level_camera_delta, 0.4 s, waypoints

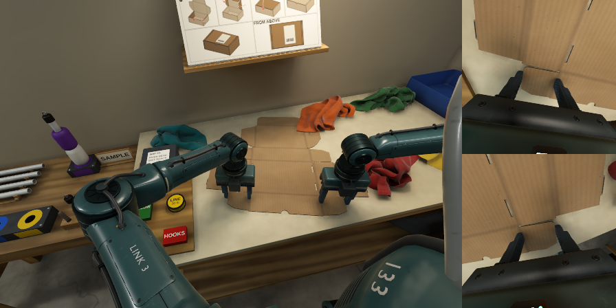R 274 580 372, -1 100 0, 99 1 -11, 63. L -19 580 404, 1 100 1, 99 -1 -11, 63. Base. Camera 600, -5 70 71, 100 7 0

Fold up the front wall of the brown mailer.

R491493510500475497499 L503495450500477503499 B500500500
